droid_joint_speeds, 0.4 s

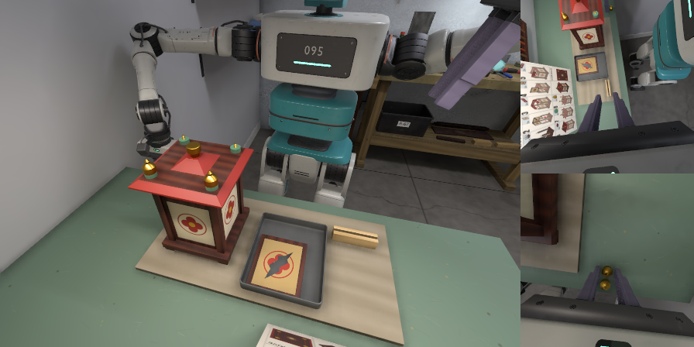R joints 99 73 -123 112 -97 66 34, 380 -371 20, 0 0 -100, 11 -99 0, 34. L joints 138 62 -102 101 -49 102 -36, 374 258 409, 3 -31 -95, -99 -11 0, 28. Torso joints 373. Base. Camera 840 122 552, -73 -28 -62, -37 93 1

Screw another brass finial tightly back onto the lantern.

[-0.02, -0.01, -0.01, -0.02, 0.00, -0.02, 0.00, 0.85, 0.00, 0.00, 0.00, 0.00, 0.00, 0.00, 0.00, 0.78, 0.000, 0.000, 0.000, 0.000]
